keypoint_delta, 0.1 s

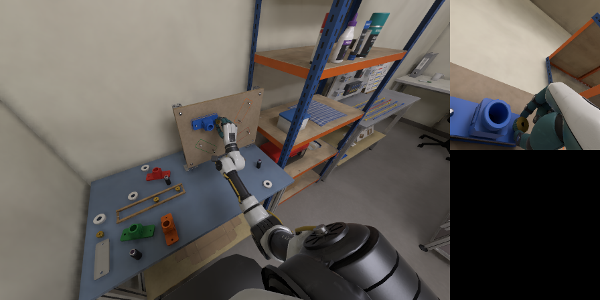R -34 399 644, -49 0 87, 27 -95 15, 10, tips 14 29 124, 16 64 125, 7 44 74, -10 41 65, -21 40 59. Base. Head -30 42. Camera 1544, 0 67 74, 100 0 0

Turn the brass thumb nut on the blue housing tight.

R500500499498505500501496501t502496500i499505500m500500499r500500500l500500500 B500500500
